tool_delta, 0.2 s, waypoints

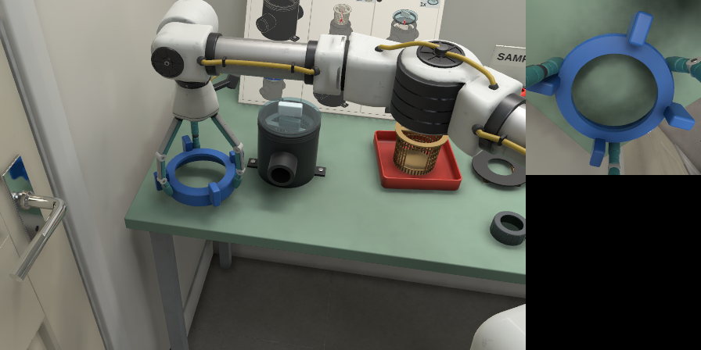R -107 678 758, 0 100 0, 19 0 -98, 124, tips 0 -67 199, 60 36 200, -59 35 200. Camera 1518, 1 67 74, 100 -1 0

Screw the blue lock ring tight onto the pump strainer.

R510502400500500491486t500548495i437462487m562463487
